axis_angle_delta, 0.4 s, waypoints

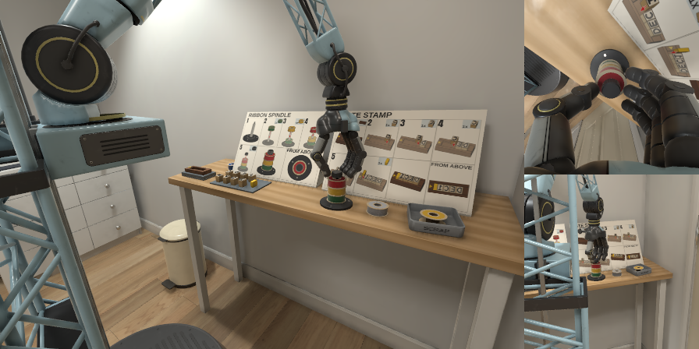R 622 -233 115, 3 -3 -100, 81 -59 4, 38, tips 0 -32 175, 30 29 178, 0 29 178, -30 29 178. Base. Camera -13 -654 347, 60 74 -31, 76 -65 -6

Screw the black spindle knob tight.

position: -0.1 -0.1 0.0; rotation: 0.01 0.00 1.00 50.9; gripper: 3.7; thumb: 0.0 -0.1 0.0; index: 0.0 -0.1 0.0; middle: 0.0 0.0 0.0; ring: 0.0 0.0 0.0
base: 0.0 0.0 0.0
